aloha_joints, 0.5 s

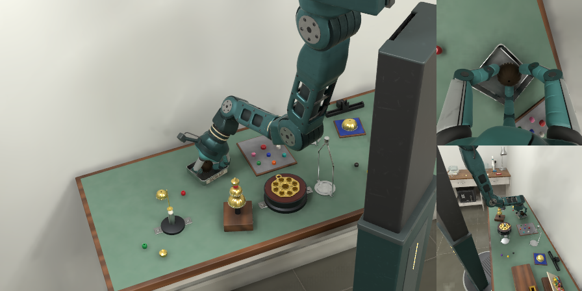R joints 16 7 73 40 -71 58, 496 -55 848, 40 -14 -91, -8 -99 11, 42, tips 0 -29 152, 25 15 152, -25 15 152. Torso joints 842. Base. Camera -451 1084 2179, 47 -60 -65, -82 -56 -8
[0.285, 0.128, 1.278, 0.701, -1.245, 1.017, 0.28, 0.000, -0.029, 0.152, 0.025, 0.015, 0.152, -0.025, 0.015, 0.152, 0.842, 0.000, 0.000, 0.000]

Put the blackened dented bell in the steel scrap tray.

[0.285, 0.128, 1.279, 0.701, -1.246, 1.017, 0.32, 0.000, -0.032, 0.152, 0.028, 0.016, 0.152, -0.028, 0.016, 0.152, 0.842, 0.000, 0.000, 0.000]
